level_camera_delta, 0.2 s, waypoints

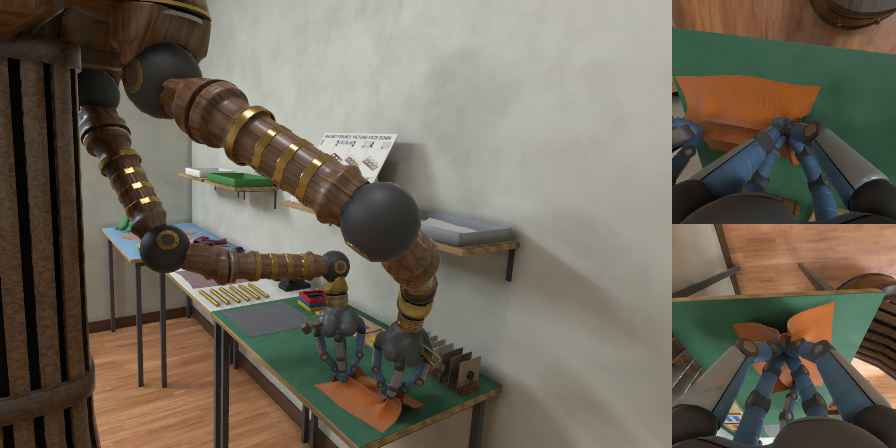R 165 572 1000, -11 98 17, -97 -14 20, 7, tips 0 -13 179, 13 3 179, 1 13 181, -8 -1 182. L 48 591 1104, 13 98 -15, -99 14 4, 0, tips 0 7 180, 9 -1 183, -4 -12 181, -18 0 175. Base. Camera 627, 1 17 98, 100 -5 0

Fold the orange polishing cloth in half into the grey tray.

R499494498498499499493t500513493i483497489m500479487r521501487 L503490504501503500501t500486492i474501486m504523487r508500497 B500500500
